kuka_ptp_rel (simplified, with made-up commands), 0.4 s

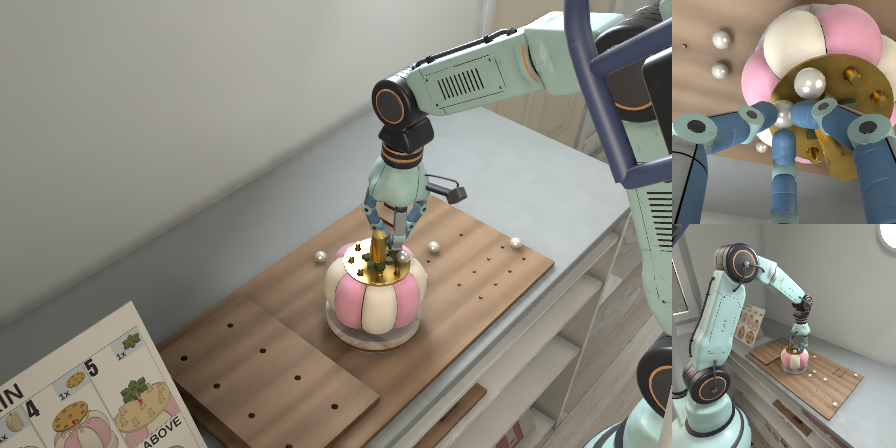R joints 2 13 105 0 54 -76, 443 -13 166, 0 0 -100, 28 96 0, 12, tips 0 -14 146, 12 7 146, -12 7 146. Torso joints 269. Base. Camera -87 742 970, 50 -58 -65, -75 -67 2

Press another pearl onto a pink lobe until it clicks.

PTP_REL {A1 -0.01, A2 0.79, A3 0.60, A4 0.00, A5 -1.36, A6 0.00}
GRIP(0.0)
SET_thumb({thumb_x 0.0, thumb_y 3.7, thumb_z -2.1})
SET_index({index_x -5.7, index_y -3.5, index_z -3.4})
SET_middle({middle_x 4.6, middle_y -2.4, middle_z -3.0})
